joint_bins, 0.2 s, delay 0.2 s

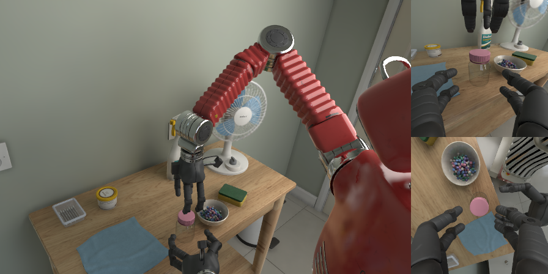R joints -28 137 26 123 -67 56 119, 434 -279 151, 0 -1 -100, -38 93 -1, 60, tips 19 -38 147, 18 38 146, -18 37 146, -18 -37 146. L joints 93 6 -131 108 -46 -42 -138, 413 -215 56, 29 -93 -22, -95 -30 0, 81, tips 19 48 146, 18 -49 146, -18 -48 147, -18 49 147. Torso joints 318. Camera 410 367 710, -1 -88 -47, -99 -4 10

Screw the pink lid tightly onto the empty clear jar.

128 127 129 128 128 129 128 121 128 128 128 128 128 128 128 128 128 128 128 128 128 128 128 129 128 127 128 165 128 128 128 128 128 128 128 128 128 128 128 128 128
